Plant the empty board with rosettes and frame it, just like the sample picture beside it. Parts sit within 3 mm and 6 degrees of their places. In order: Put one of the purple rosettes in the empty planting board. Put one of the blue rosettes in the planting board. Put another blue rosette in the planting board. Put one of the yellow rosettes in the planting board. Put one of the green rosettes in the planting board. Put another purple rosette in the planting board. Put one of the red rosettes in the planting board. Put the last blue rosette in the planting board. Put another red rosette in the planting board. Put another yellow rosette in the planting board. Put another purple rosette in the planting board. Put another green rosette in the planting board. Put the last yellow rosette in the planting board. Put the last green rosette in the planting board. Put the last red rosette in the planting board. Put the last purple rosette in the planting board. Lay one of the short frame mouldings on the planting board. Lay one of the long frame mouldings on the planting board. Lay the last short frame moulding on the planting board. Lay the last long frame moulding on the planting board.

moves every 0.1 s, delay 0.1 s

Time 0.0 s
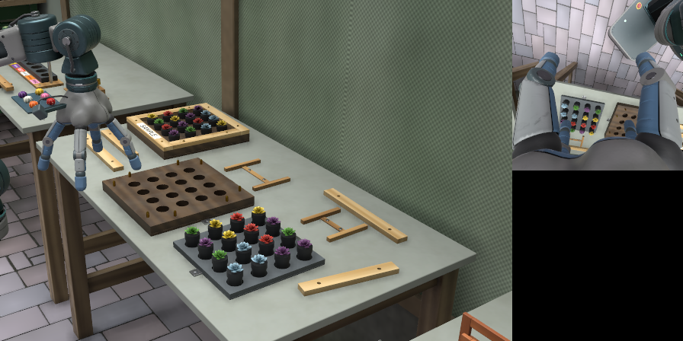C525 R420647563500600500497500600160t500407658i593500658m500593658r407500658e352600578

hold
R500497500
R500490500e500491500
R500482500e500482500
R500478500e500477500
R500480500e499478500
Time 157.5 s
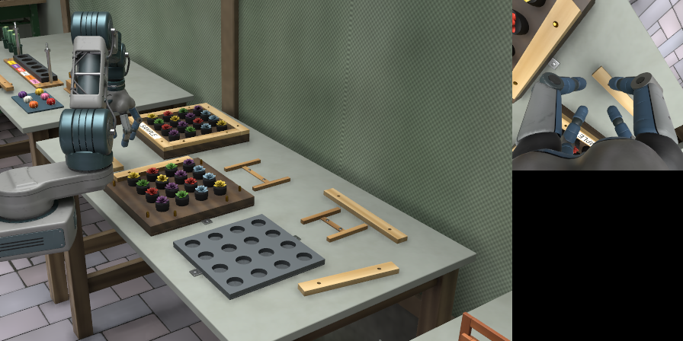C525 R400703736500600500441500581060t500461657i540500658m500540658r461500657e402605671

R482500522500481500500
R482500522501481500500
R481501522501481500500
R481503521500481500500
R482507520500482500500
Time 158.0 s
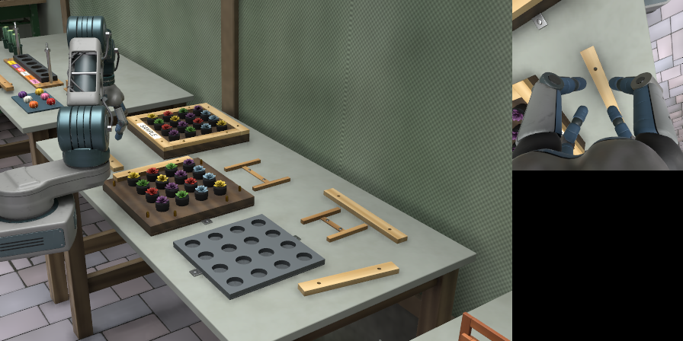C525 R390703748500600500417500555060t500461657i540500658m500540658r461500657e397610681

R485513517500482500500
R489520513501481500500
R495524507501485500500
R498525503501491500500
R500517501501496500500
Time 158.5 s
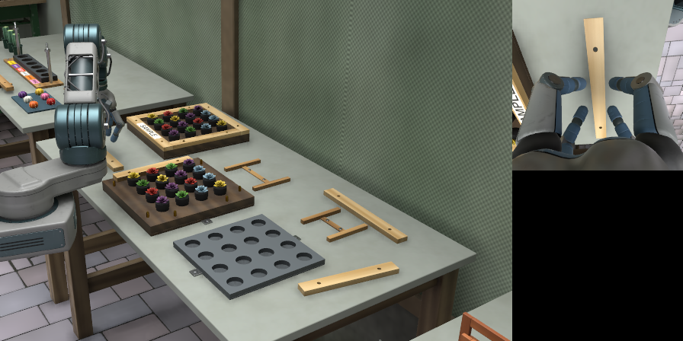C525 R383711755500600499403500525060t500461657i540500658m500540658r461500657e392617690

R500508499
R500501499
hold
hold
R500511499t500497500i502500500m500503500r497500500
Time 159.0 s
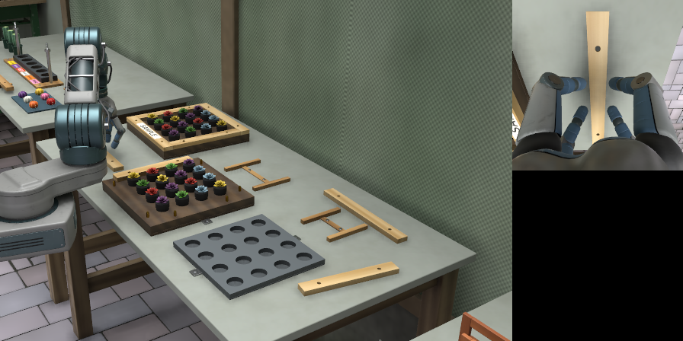C525 R383715755500600500402500522060t500461657i540500658m500540658r461500657e392619691

R500521499t500496500i503500500
R500521500i503500500m500503500r497500500
R500513500
hold
hold
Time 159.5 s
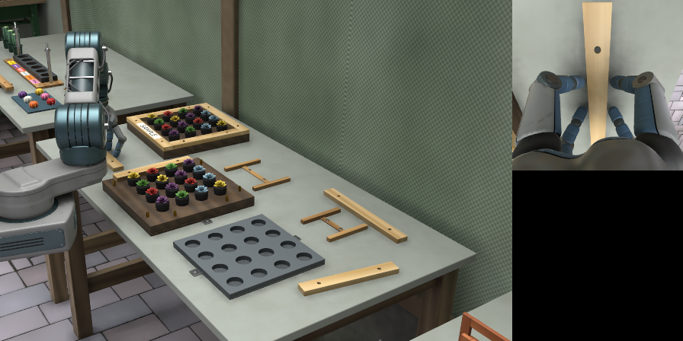C525 R383723755500600500402500522067t500457657i542500658m500543658r458500657e391622693

R500500500
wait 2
Rt500504500i494500500m500495500r505500500
hold
Rt500504500m500495500r505500500
Rt500504500i494500500m500495500r505500500
Rt500504500i494500500m500495500r505500500
Rt500504500i494500500m500495500r505500500
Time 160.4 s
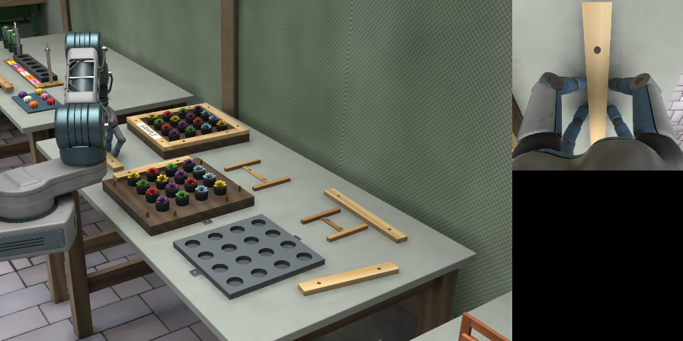C525 R383723755500600500402500522056t500462657i536500658m500537658r463500657e391623693

Rt500499500i498500499m500499499r501500499
Rt500505499i490500497m500491497r509500497
Rt500511496i482500492m500482493r518500493
Rt500516494i476500490m500476490r524500490
R500493500m500478491r523500491
R500480500t500513495i479500491
R500465499
R501453497e503482485
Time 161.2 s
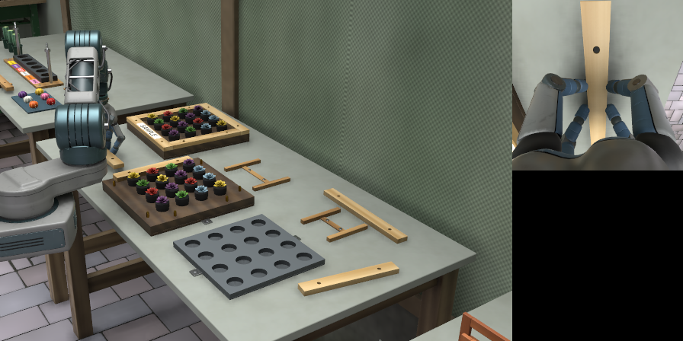C525 R383720755500600500402500522049t500465656i532500657m500533657r466500657e391621692

R505455486
R513468469
R519482455499499500500
R521493450
R521499448
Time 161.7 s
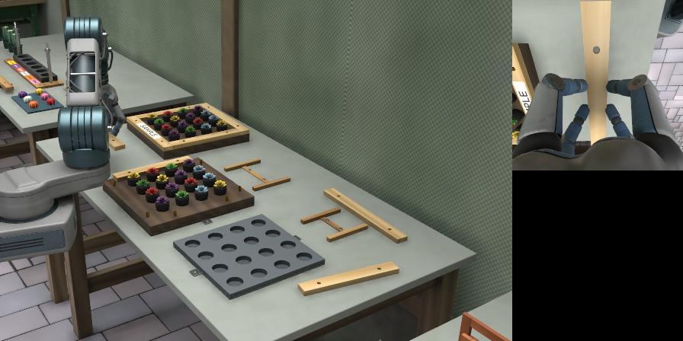C525 R388702744500600501402500522049t500465656i532500657m500533657r466500657e396609678

R521500447
R521499447
R521499448
R521500448
R521500448
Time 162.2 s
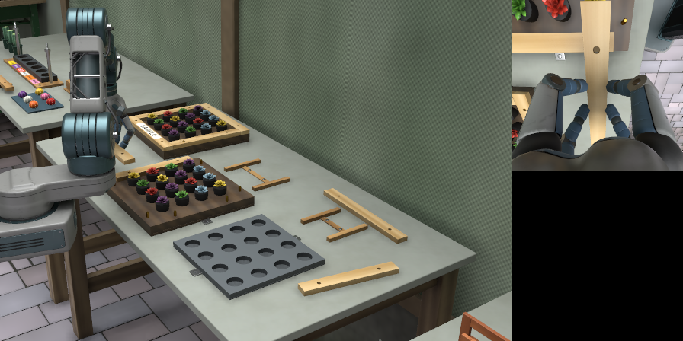C525 R399701717500600501402500521049t500465656i532500657m500533657r466500657e404599655

R521499448
R520499448
R520500448
R521500448499499500500
R521500449
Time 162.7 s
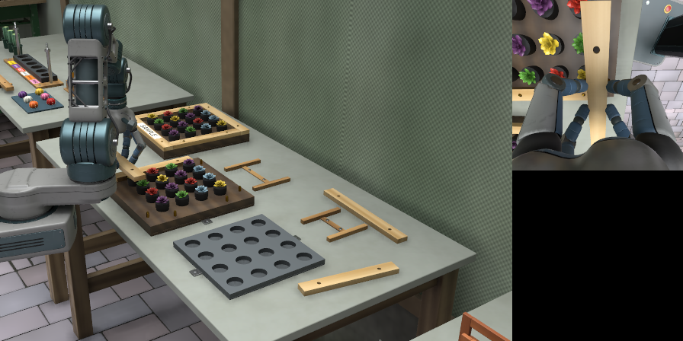C525 R411701689500600500402500521049t500465656i532500657m500533657r466500657e409592631

R521499448
R521502449
R520507450
R515514462
R508521481
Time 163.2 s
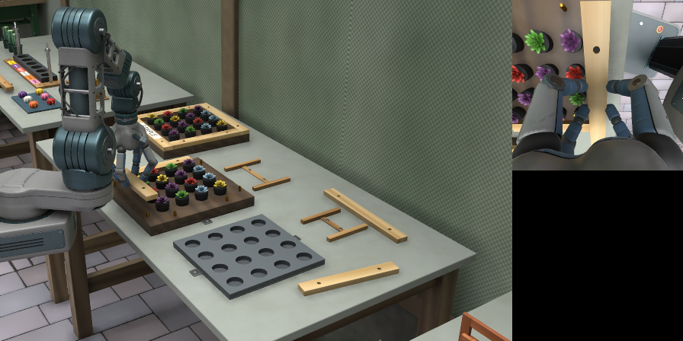C525 R422703662500600500402500520049t500465656i532500657m500533657r466500657e410590609

R502519496
R500510501
Re498504496
Re497504493
R500499500
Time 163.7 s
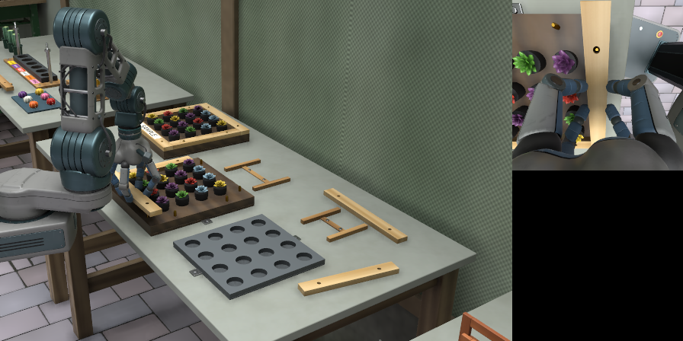C525 R424710657500600500402500520049t500465656i532500657m500533657r466500657e411590611

hold
hold
R500500500
R500502500
R500503500501500500500
R499503500
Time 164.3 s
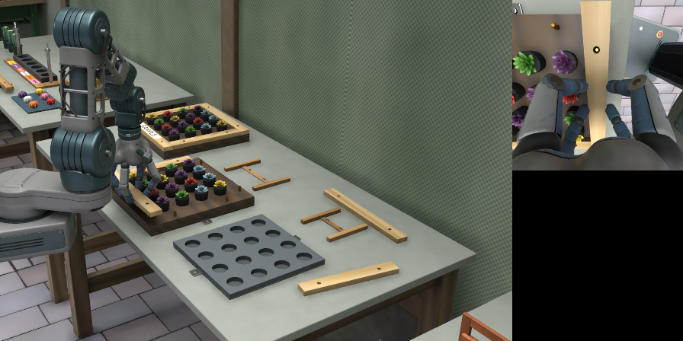C525 R424710657500600500402500520049t500465656i532500657m500533657r466500657e411590611

R499504499501501501500
R500505500
R500505500
R500505500e502504501
R500505500
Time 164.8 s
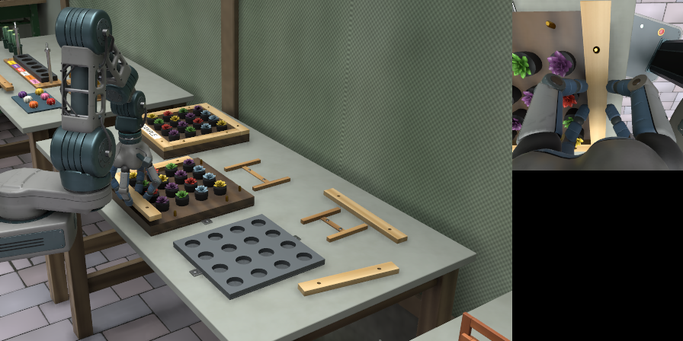C525 R424713657499600501402499521049t500465656i532500657m500533657r466500657e412591613

R500505499i479499491m499479491r522499491
R500506500i479499491m499479491r522499491
R500506500i479499491m499479491r522499491
R500505500i479499491m499479491r522499491e501503502
R499504500i479499491m499479491r522499491e500503500
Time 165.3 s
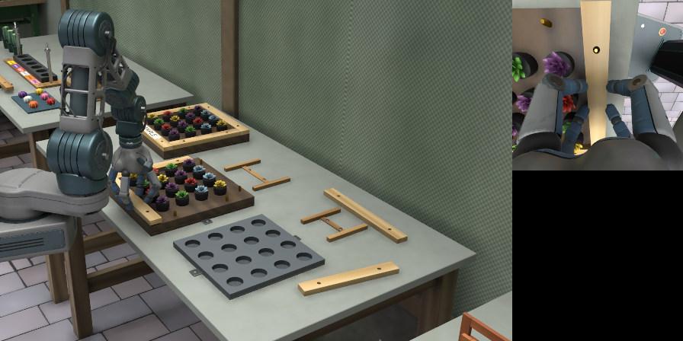C525 R424716657499600501402499521048t500465656i532500657m500533657r466500657e413592615

Ri479499491m499479491r522499491e499503500
R500500500i479499491m498479492r522499491
Ri479499492m498479492r522499491
Ri479499492m498479492r522499491
Ri479499491m498479491r522499491
Ri479499491m498479491r522499491
Ri479499491m498479491r522499491
Rt500509497i485499494m499485494r516499494
Rt500503500i496500499m500496499r505500499
Rt500499500i501500500m500501500r499500500
Rt500497500i503500500m500503500r497500500
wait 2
R500496500
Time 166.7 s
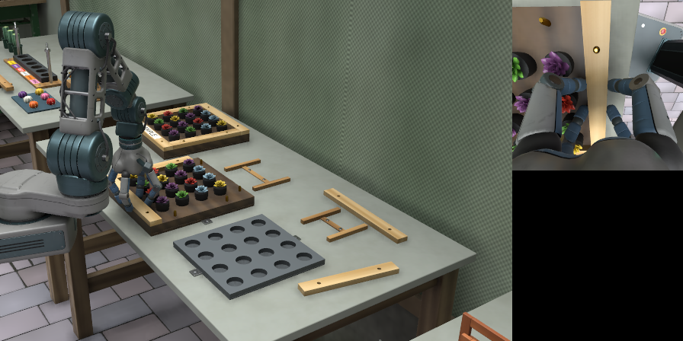C525 R424716657499600501402499521055t500462656i535500657m500536657r463500657e412593615

R500481499
R500468500500501500500
R502465501499507500500i503500500m500502500r499500500
R506471503499513500500
R514480507499517500500t500499500i503500500m500503500r498500500
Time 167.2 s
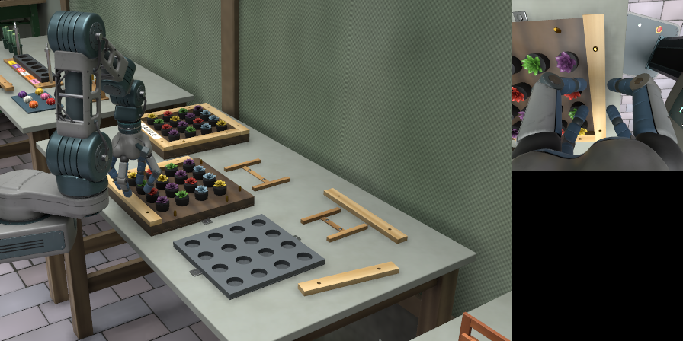C525 R425704657499600501404499528056t500462656i537500657m500537657r462500657e410591606

R522487509500519500500t500499501
R526493511500520500500
R527497512500520500500
R527499512499519500500i501500500
R527500512500519499500e512505515
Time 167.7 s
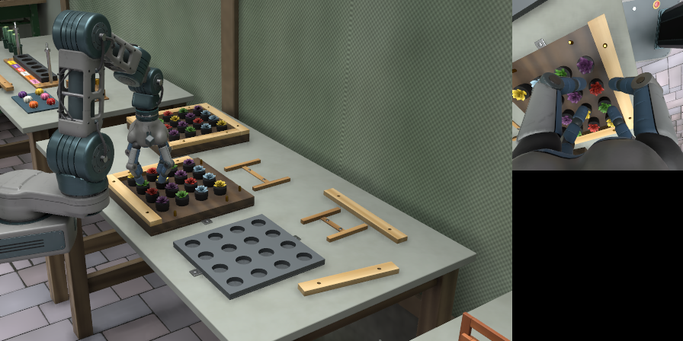C525 R437699663499600501419499559060t500461657i539500657m500539657r461500657e412592608

R527500512500519499500e513507514
R526500511500519500500
R527500513500519500500
R527501513500519499500
R527500512500519499500
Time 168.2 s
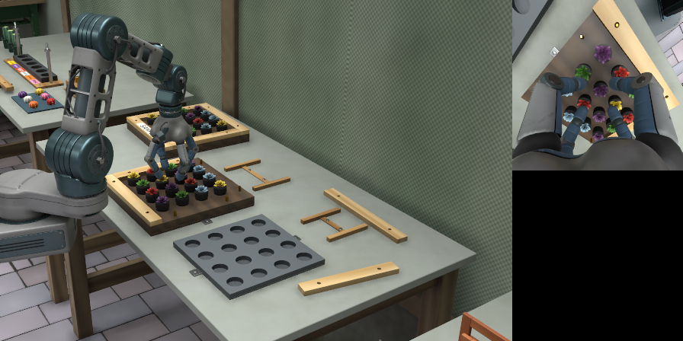C525 R451699670499600500445500583060t500461657i540500657m500540657r461500657e419595616

R527500512500519499500
R527501512500519500500
R526504511501518500500
R523508510501513499500
R517511508500508499500
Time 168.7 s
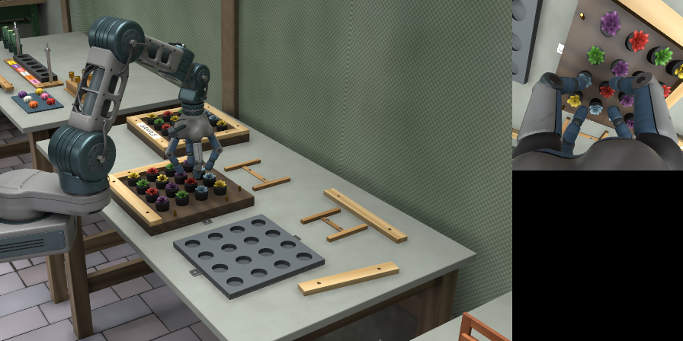C525 R464699675499600500473500596060t500461657i540500657m500540657r461500657e427598625

R509508504
R503503501
hold
hold
hold
